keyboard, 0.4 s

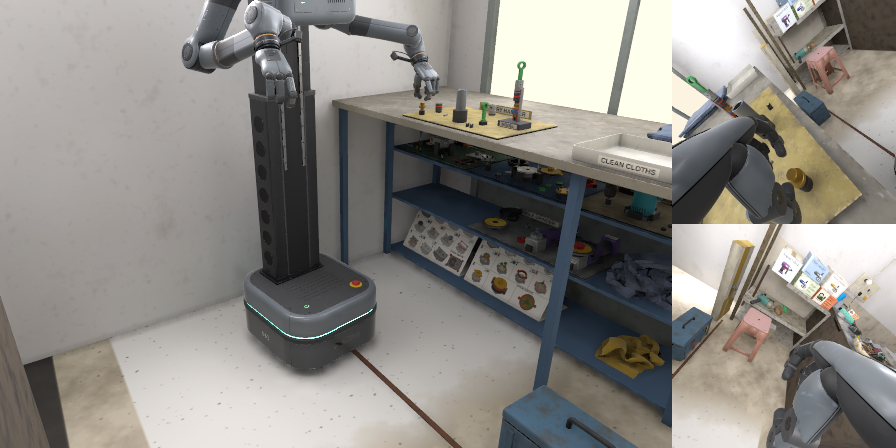R -131 225 1225, 0 100 1, 31 1 -95, 22, tips 17 19 107, 26 73 109, 6 44 75, -13 40 66. L 322 331 1900, 0 100 -1, -47 1 88, 20, tips 17 -21 108, 26 -71 109, 6 -44 74, -13 -40 66. Base. Camera 1242, -1 40 92, 100 2 0

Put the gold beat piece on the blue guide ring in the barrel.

L> f7 x4 thumb 0 -3 0 index 0 5 0
